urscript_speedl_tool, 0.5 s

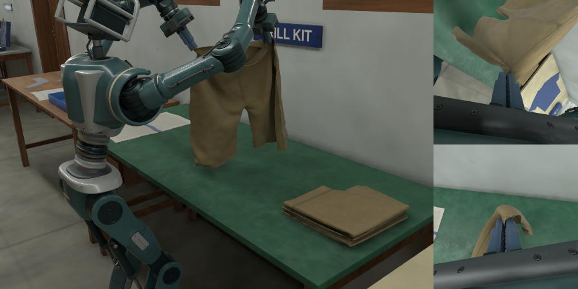R 180 216 1662, 31 76 58, 86 4 -51, 4. L -93 214 1567, 52 85 -8, 80 -52 -31, 3. Base. Camera 1519, -1 35 94, 100 4 0

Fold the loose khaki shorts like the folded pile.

speedl(in_tool([0.007, 0.002, 0.006, 0.00, 0.08, -0.09]), a=5) # right
rq_move(255) # right
speedl(in_tool([-0.091, 0.060, 0.028, -0.06, -0.05, -0.15]), a=5) # left
rq_move(252) # left
set_base([0.000, 0.000, 0.000])
